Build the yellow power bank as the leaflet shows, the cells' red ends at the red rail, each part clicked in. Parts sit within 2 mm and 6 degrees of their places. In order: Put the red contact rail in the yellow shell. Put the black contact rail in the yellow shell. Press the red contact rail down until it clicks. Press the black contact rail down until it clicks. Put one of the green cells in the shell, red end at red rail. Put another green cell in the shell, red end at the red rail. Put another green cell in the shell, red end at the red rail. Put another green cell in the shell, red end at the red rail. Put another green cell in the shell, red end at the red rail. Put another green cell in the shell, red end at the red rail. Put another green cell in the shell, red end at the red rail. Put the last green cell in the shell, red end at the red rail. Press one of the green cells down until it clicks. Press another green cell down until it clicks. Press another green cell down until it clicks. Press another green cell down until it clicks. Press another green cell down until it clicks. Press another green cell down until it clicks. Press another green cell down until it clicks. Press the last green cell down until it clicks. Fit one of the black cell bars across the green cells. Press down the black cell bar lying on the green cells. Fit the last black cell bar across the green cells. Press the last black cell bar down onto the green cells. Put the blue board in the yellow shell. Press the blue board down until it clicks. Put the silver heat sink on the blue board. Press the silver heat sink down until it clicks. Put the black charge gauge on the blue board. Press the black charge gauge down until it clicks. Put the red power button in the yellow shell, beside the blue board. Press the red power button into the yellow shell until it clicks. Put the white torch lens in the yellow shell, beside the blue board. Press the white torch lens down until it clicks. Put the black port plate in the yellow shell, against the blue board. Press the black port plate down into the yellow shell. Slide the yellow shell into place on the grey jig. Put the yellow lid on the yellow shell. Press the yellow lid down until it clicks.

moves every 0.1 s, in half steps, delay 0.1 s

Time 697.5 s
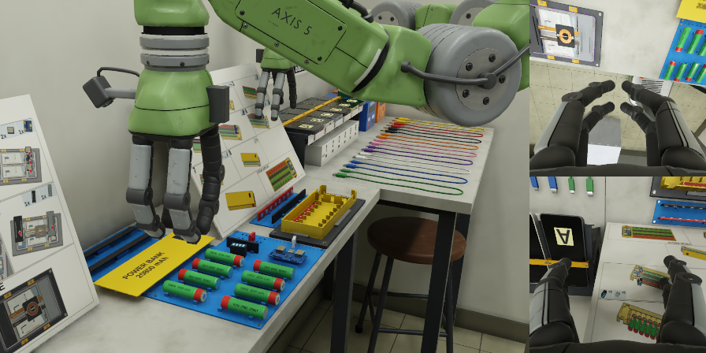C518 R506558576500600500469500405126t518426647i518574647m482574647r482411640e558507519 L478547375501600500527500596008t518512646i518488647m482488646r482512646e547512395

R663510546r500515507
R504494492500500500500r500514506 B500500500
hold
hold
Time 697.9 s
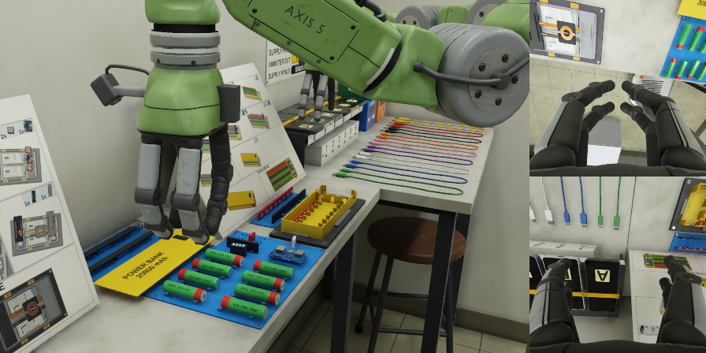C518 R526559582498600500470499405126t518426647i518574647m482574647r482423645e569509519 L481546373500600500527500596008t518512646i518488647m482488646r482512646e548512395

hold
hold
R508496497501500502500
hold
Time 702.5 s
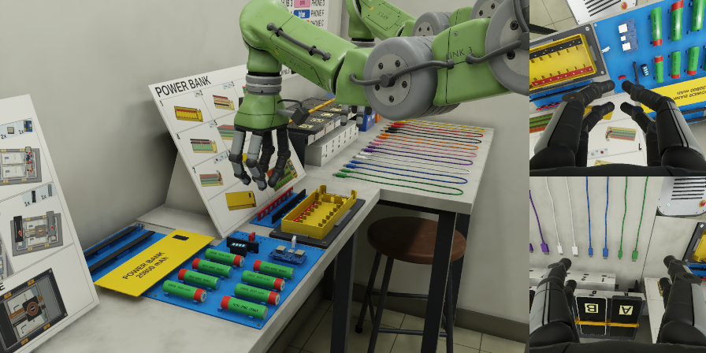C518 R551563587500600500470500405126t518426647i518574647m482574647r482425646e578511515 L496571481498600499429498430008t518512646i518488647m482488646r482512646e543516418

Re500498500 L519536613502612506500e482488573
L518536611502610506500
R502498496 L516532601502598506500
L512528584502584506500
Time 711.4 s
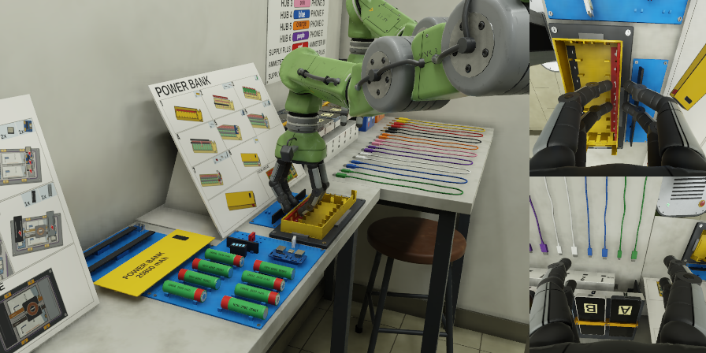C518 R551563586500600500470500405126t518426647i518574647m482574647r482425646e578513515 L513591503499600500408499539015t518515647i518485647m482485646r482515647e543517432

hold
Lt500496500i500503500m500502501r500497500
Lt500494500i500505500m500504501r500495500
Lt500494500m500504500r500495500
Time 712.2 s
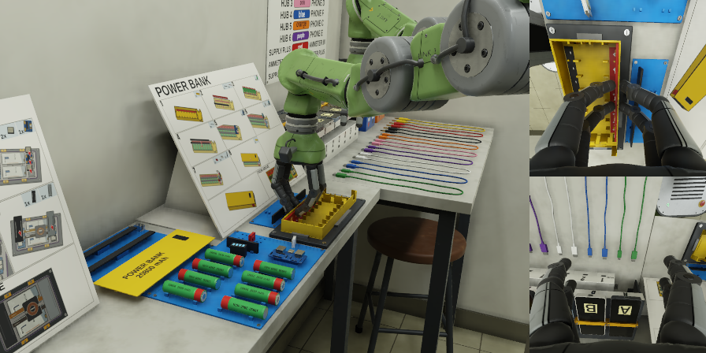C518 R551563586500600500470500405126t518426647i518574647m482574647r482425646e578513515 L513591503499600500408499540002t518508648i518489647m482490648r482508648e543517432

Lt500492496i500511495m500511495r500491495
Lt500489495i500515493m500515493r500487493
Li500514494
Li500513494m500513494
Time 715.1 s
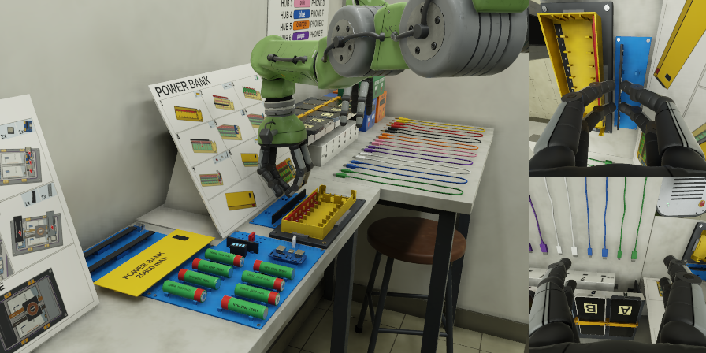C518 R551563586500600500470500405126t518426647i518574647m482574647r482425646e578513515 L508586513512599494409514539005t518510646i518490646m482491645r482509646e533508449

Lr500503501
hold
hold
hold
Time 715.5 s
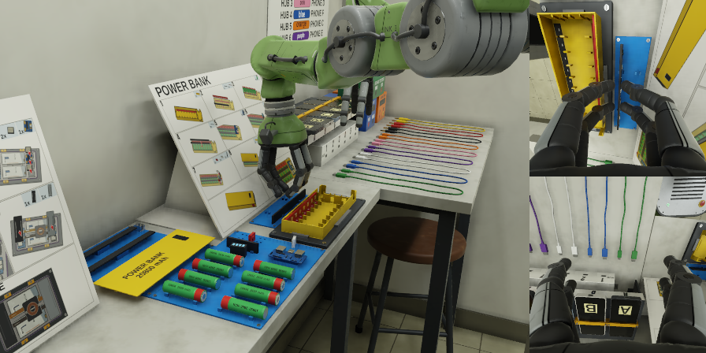C518 R551563587500600500470500405126t518426647i518574647m482574647r482425646e578513515 L508586514512599494409514539007t518512647i518488647m482488646r482512647e533508449

L503506498
L502518499502502499500
L500528500
L500532500
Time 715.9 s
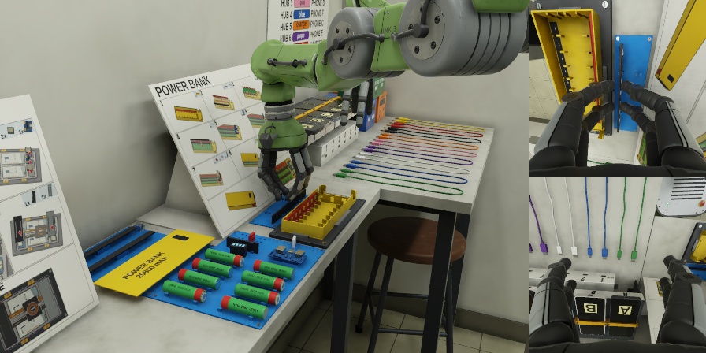C518 R551563586500600500470500405126t518426647i518574647m482574647r482425646e578513515 L508589514513599495409514540008t518512647i518488647m482488646r482512647e533509449

L502526499
L503516498
hold
L502500496
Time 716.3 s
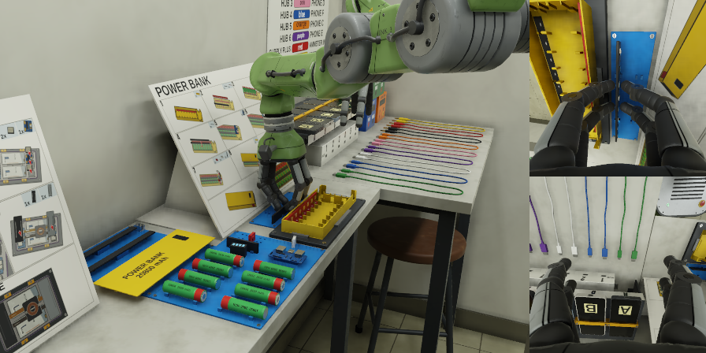C518 R551563587500600500470500405126t518426647i518574647m482574647r482425646e578513515 L508594514513599495409514540007t518512647i518488647m482489646r482512647e533511450

Lt500497500i500503500m500502500r500497500
Lt500495500i500505500m500504500r500495500
Lt500495500i500505500r500495500
Lt500500499i500501500m500501501r500494500
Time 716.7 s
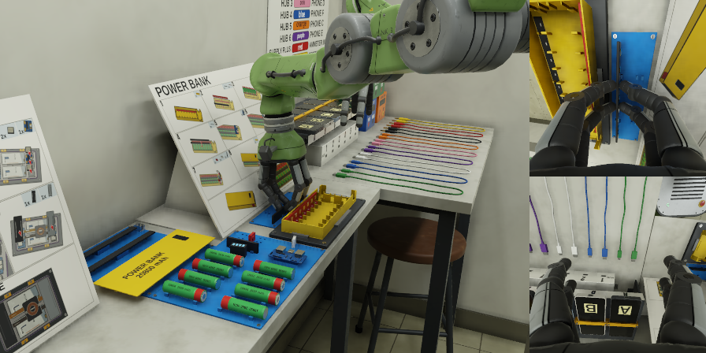C518 R551563586500600500470500405126t518426647i518574647m482574647r482425646e578513515 L508594514513599495409514540002t518509647i518491647m482491646r482509647e533511450

Lt500495498i500507497m500505498r500494497
Lt500491496i500513494m500512494r500488494
Lt500488494i500518491m500517491r500484491
Lt500489495
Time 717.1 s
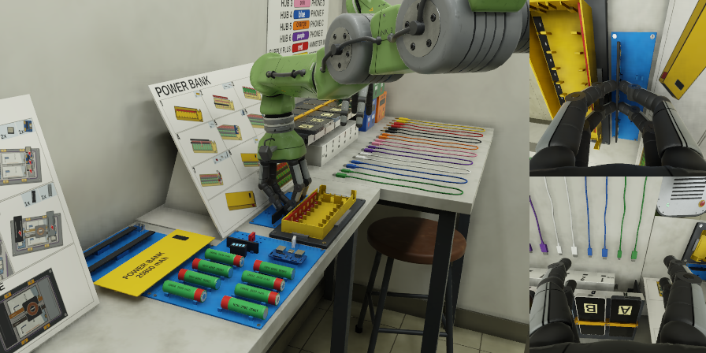C518 R551563586500600500470500405126t518426647i518574647m482574647r482425646e578513515 L508594514513599495409514540000t518508646i518492647m482492646r482507647e533511450

Li500516492m500515493
hold
hold
L502494496
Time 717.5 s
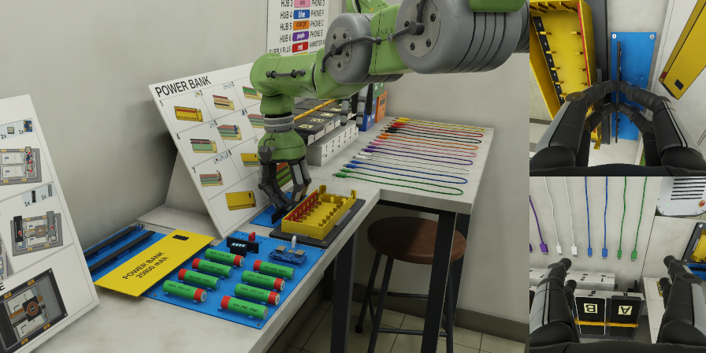C518 R551563586500600500470500405126t518426647i518574647m482574647r482425646e578513515 L508594514513599495409514540000t518507646i518492646m482492646r482507646e533511450

L502486496
L507470493
L516458484501500502500
L535460466502500503500
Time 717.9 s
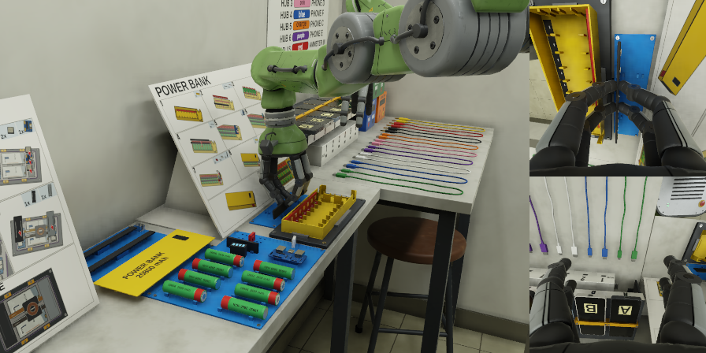C518 R551563587500600500470500405126t518426647i518574647m482574647r482425646e578513515 L509590513513599495409514540000t518507646i518493646m482492646r482507646e533511449

L554470448502500506500
L565486439503500508500
L563498440503500508500
L547504455502500506500
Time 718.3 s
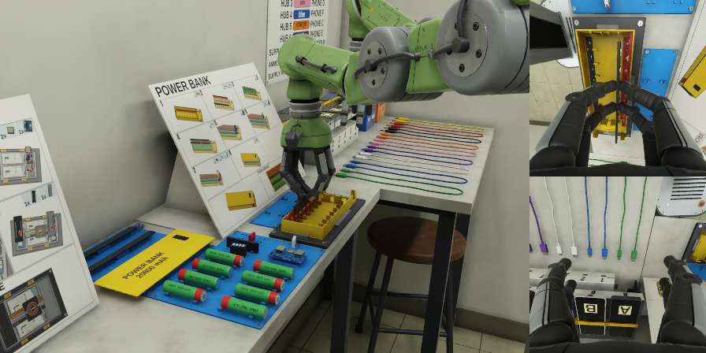C518 R551563586500600500470500405126t518426647i518574647m482574647r482425646e578513515 L518585505508600498409508540000t518507646i518493646m482492646r482507646e543514435

L526502475
L512502489
hold
hold
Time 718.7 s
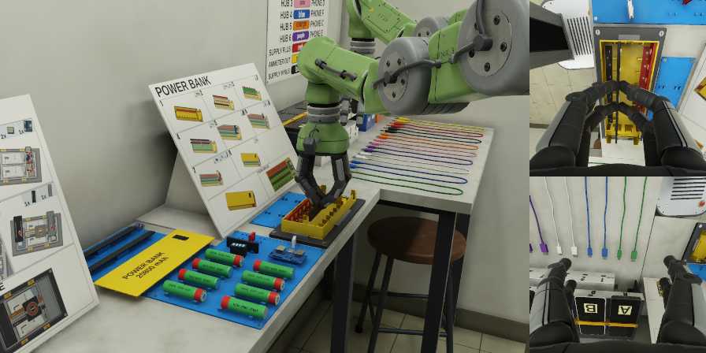C518 R551563586500600500470500405126t518426647i518574647m482574647r482425646e578513515 L525585498505600499408505540000t518507646i518493646m482492646r482507646e548517427

hold
hold
hold
hold
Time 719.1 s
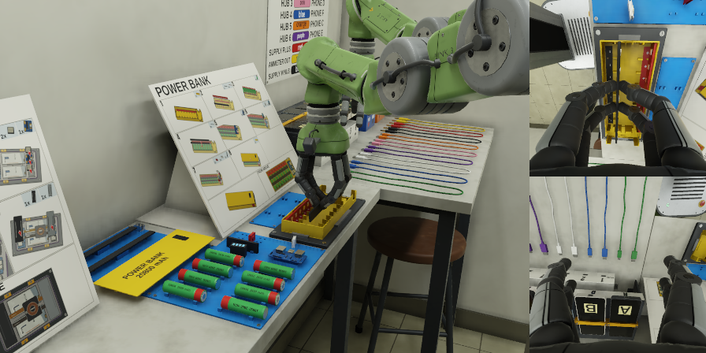C518 R551563586500600500470500405126t518426647i518574647m482574647r482425646e578513515 L525585498506600498408506540000t518507646i518493646m482492646r482507646e548517427

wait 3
L501500497
hold
hold
L502498499
hold
hold
L511500495499500503500
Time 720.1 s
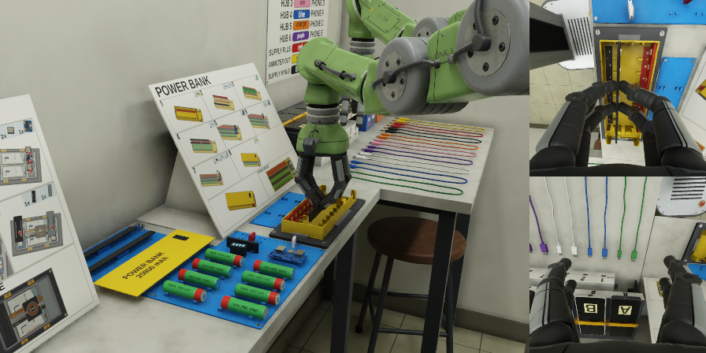C518 R551563586500600500470500405126t518426647i518574647m482574647r482425646e578513515 L525585498506600498408506540000t518507646i518493646m482492646r482507646e547517427

L519500492
L522500490498500501500
L520500491498500501500
L514504493
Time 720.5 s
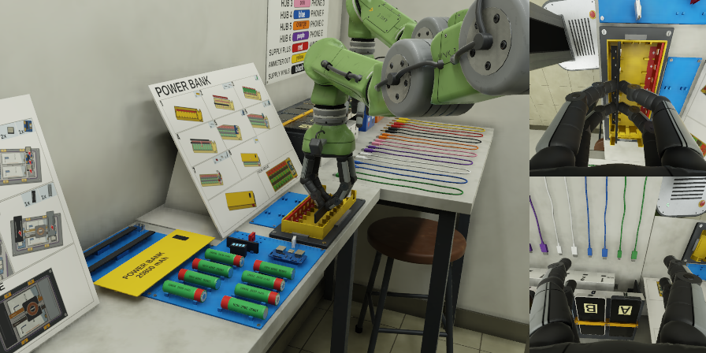C518 R551563586500600500470500405126t518426647i518574647m482574647r482425646e578513515 L528586497504600498408505540000t518507646i518493646m482492646r482507646e549517425

L505508497
L502510499
L501508497
L504508495
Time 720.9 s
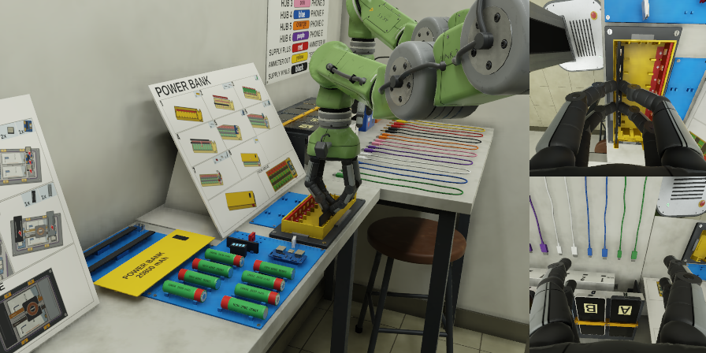C518 R551563586500600500470500405126t518426647i518574647m482574647r482425646e578513515 L529587497504600497408505540000t518507646i518493646m482492646r482507646e550518425

L507506495
hold
hold
hold
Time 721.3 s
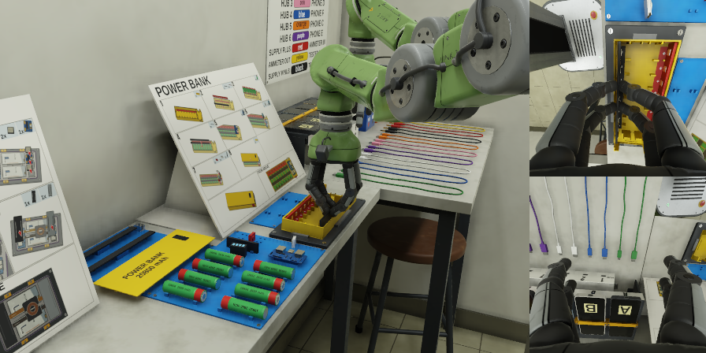C518 R551563586500600500470500405126t518426647i518574647m482574647r482425646e578513515 L530588496504600497408505540000t518508646i518493646m482493645r482507646e550519425

Lt500492496i500511495m500510495r500488494
Lt500497499i500504499m500504499r500496499
Lt500501500i500499500m500499500r500501500
Lt500501500i500498500
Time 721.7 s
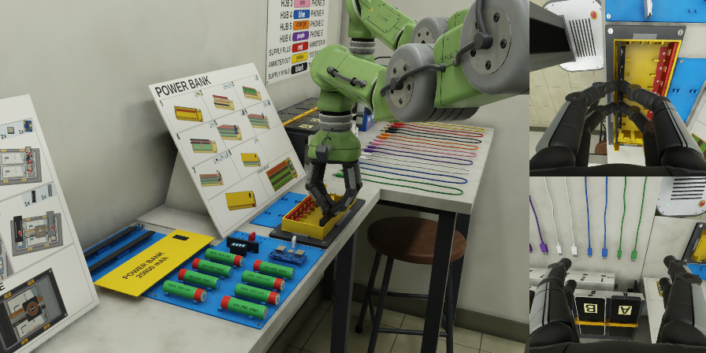C518 R551563586500600500470500405126t518426647i518574647m482574647r482425646e578513515 L530588497504600497408505540000t518508646i518493646m482493645r482508647e550519425

Lt500501499i500497500m500498500r500501499
Lt500501499i500497500m500497500r500501499
Lt500505500i500493501m500493501r500505500
Lt500506500i500491501m500490501r500506499
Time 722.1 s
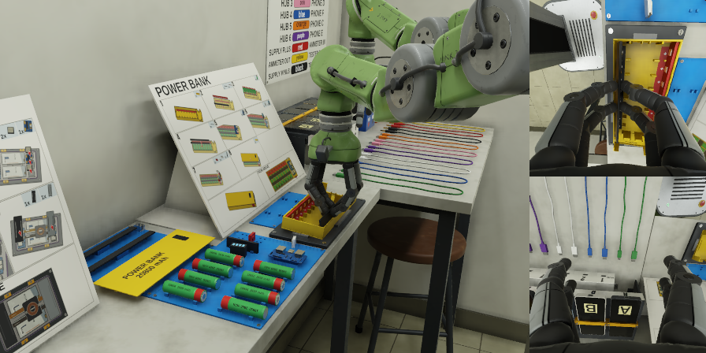C518 R551563586500600500470500405126t518426647i518574647m482574647r482425646e578513515 L530588497504600497408505540002t518511646i518492645m482492645r482510647e550519425

Lt500504500i500490502m500489502r500504500
Lt500501500
L501500497i500499500m500500501
L501504497502498503500i500502500
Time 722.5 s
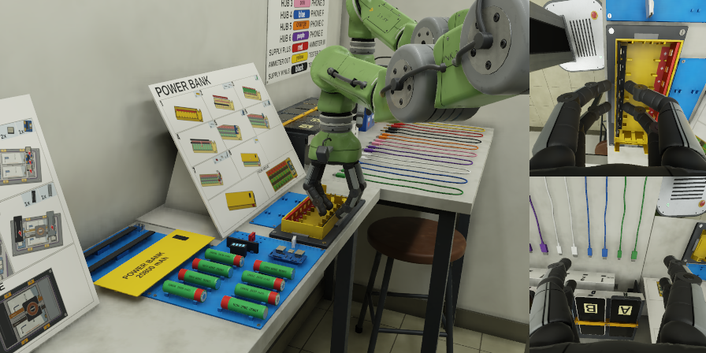C518 R551563586500600500470500405126t518426647i518574647m482574647r482425646e578513515 L530589496504600497408505540017t518516646i518483647m482482646r482516646e550519425

L503508498503498505500m500503500
L505508497505500507500
L505508497503500505500
L502506496502500503500
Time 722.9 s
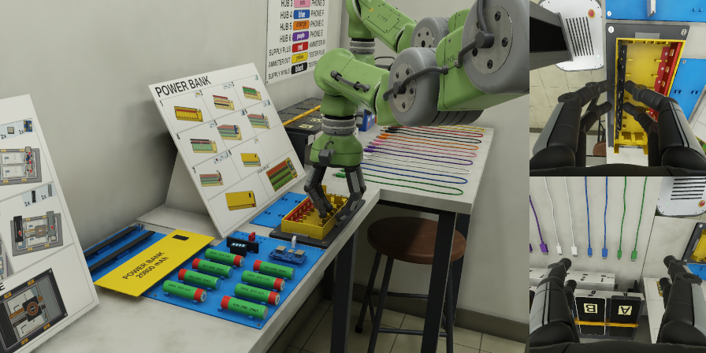C518 R551563586500600500470500405126t518426647i518574647m482574647r482425646e578513515 L530590496501600499408501539015t518516646i518484647m482484647r482516647e551520423

hold
hold
Lt500497500i500503500m500503500r500497500
Lt500495500i500505500m500505500r500495500
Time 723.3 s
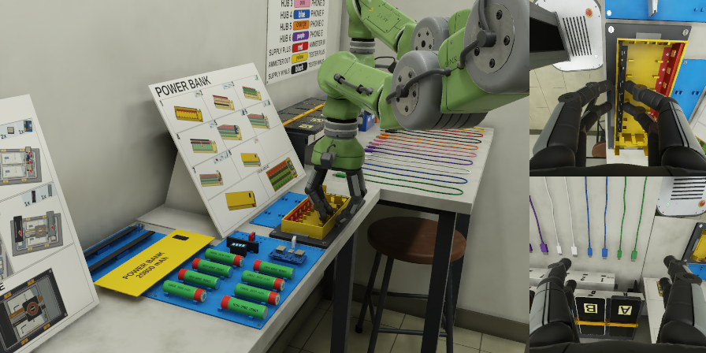C518 R551563586500600500470500405126t518426647i518574647m482574647r482425646e578513515 L530591496500600500408500539015t518516646i518484647m482484647r482516647e551521422

Li500505500m500505500r500495500
Lt500495500i500505500m500505500r500495500
Lt500495500i500505500m500505500r500495500
Lt500495500i500505500m500505500r500495500
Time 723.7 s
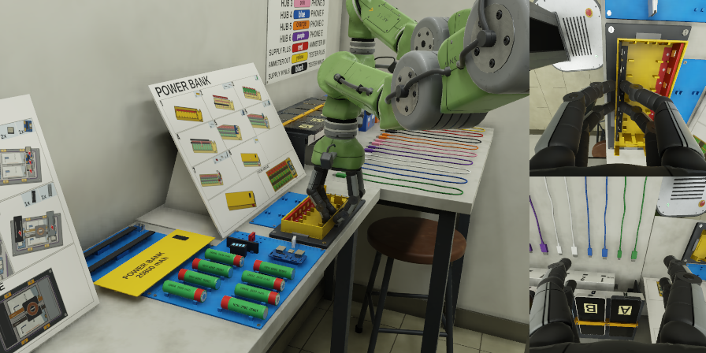C518 R551563586500600500470500405126t518426647i518574647m482574647r482425646e578513515 L530591496500600500408500539004t518510647i518490647m482490647r482510647e551521422

Lt500499499i500503499m500503499r500498499
Lt500496497i500508496m500508496r500493496
Lt500492496i500513494m500513494r500489495
Lt500490496i500514494m500514494r500486494
Li500513494m500513494r500487494
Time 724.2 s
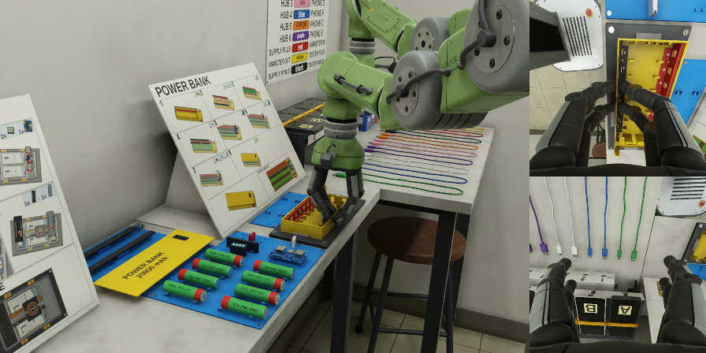C518 R551563586500600500470500405126t518426647i518574647m482574647r482425646e578513515 L530591496500600500408500539001t518508646i518492647m482491647r482508646e551521422

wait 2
Lt500495498i500507497m500507497r500494497
Lt500501500i500501500m500501500r500500501
Li500499500m500499500r500501500
Lt500502500i500498500m500498500r500501500
Lm500498499r500502499
Lt500503500i500497500m500497500r500503500
Lt500504500i500495500m500495500r500505500
Lt500504500m500496500
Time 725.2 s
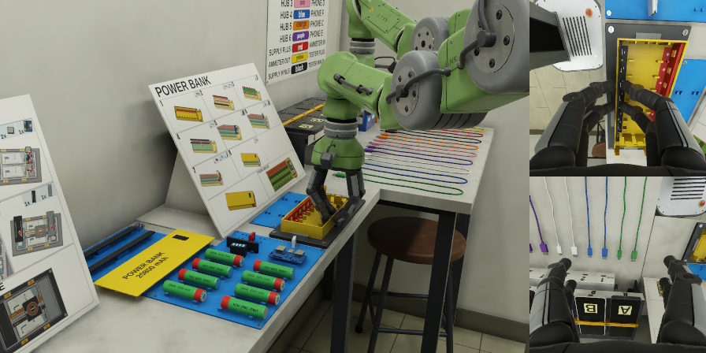C518 R551563586500600500470500405126t518426647i518574647m482574647r482425646e578513515 L530591496500600500408500539008t518512647i518488647m482488647r482512647e551521422

hold
hold
L502492499
L502482499
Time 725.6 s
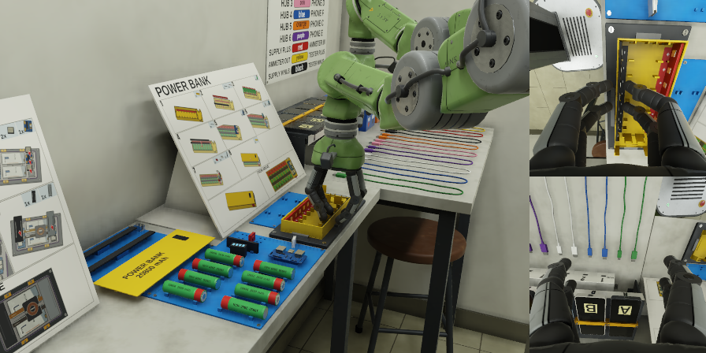C518 R551563586500600500470500405126t518426647i518574647m482574647r482425646e578513515 L530591496500600500408500539015t518516647i518485647m482485647r482515647e551521422

L501478497
L501484497500496500500
L498488501500486500500
L495488503500470500500
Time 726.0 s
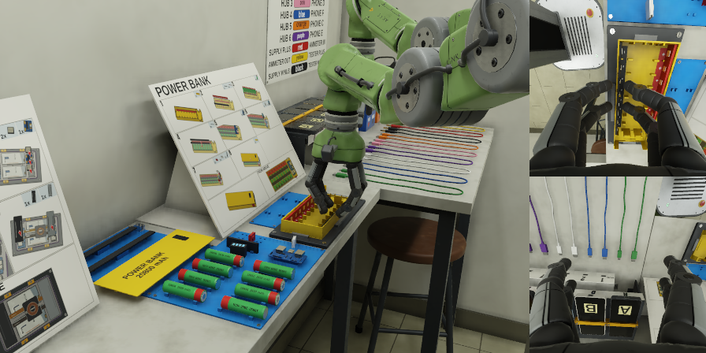C518 R551563586500600500470500405126t518426647i518574647m482574647r482425646e578513515 L530588496500600500408500538015t518516647i518485647m482484647r482515647e551520422

L490488507500448500500t500495500i500506500m500505500r500495500
L488492511500426500500
L486492515501412502500t500495500i500506500m500505500r500495500
L483498514501404502500t500495500i500506500m500505500r500494500
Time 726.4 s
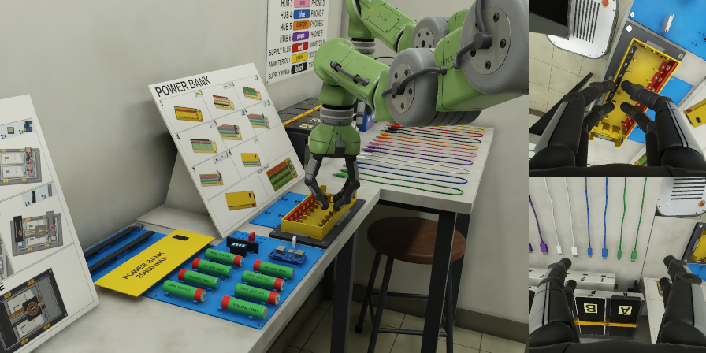C518 R551563586500600500470500405126t518426647i518574647m482574647r482425646e578513515 L528586498500600500400500502007t518512647i518488647m482488647r482512647e550520424

L483500514500400500500t500495500i500506500m500505500r500495500
L483498514502402499500t500495500m500505500r500494500e489500520
L485498513502410499500t500497499i500505498m500504499r500496499
L487500509500422500500t500495498i500508496m500506497r500493497
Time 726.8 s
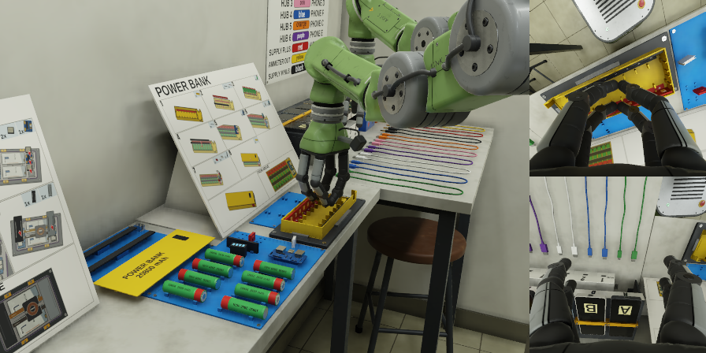C518 R551563586500600500470500405126t518426647i518574647m482574647r482425646e578513515 L524585502500600500429500430000t518507647i518493648m482493647r482507647e548521428

L490498507501442502500t500495498m500507497
L495498503501466502500
L498498501500484500500i500507497
L499498498500494500500m500506498
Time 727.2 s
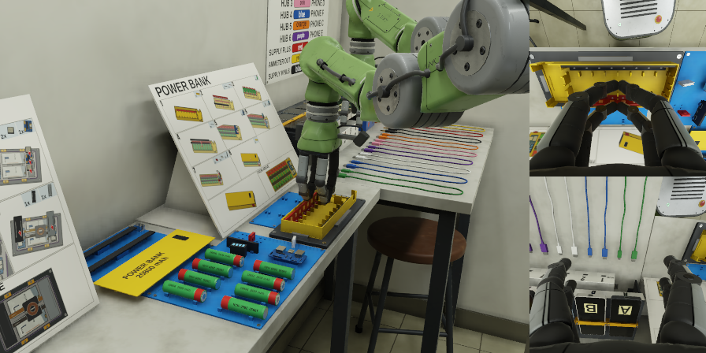C518 R551563586500600500470500405126t518426647i518574647m482574647r482425646e578513515 L522585504499600500458500409000t518506647i518494647m482493647r482506647e547522430

L501500497t500496498
Li500506497
hold
Lm500505497r500495497
Lt500497498
Lr500495498
Lr500495498
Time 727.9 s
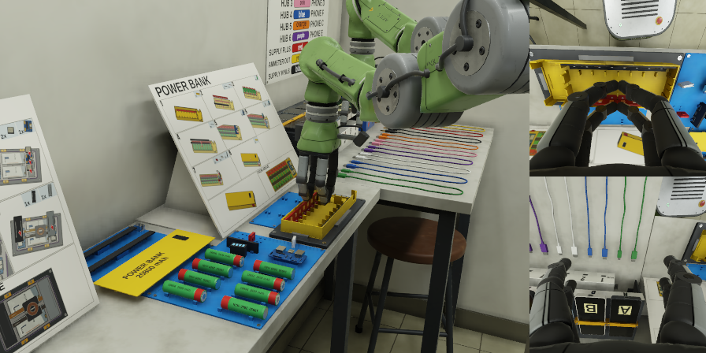C518 R551563586500600500470500405126t518426647i518574647m482574647r482425646e578513515 L522586504500600500460500408000t518506647i518494647m482493646r482506646e547522431

hold
Li500505498
L497504499m500504498
L489512502502500499500
L488520504t500497498r500496498
L493522500
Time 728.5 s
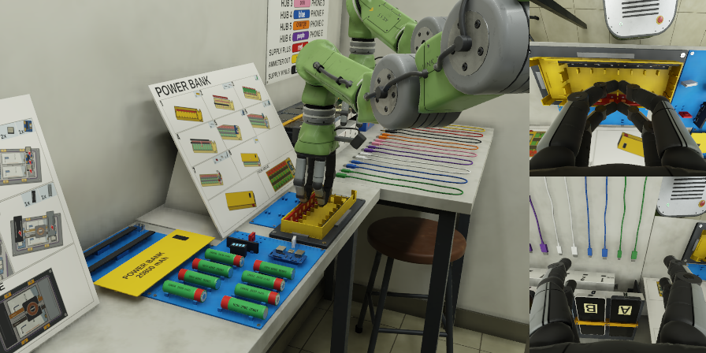C518 R551563586500600500470500405126t518426647i518574647m482574647r482425646e578513515 L521587504500600500460500408000t518507646i518494647m482493646r482506646e546522431

L499522498
L502528496t500497499
L501532494i500504498
L501530494
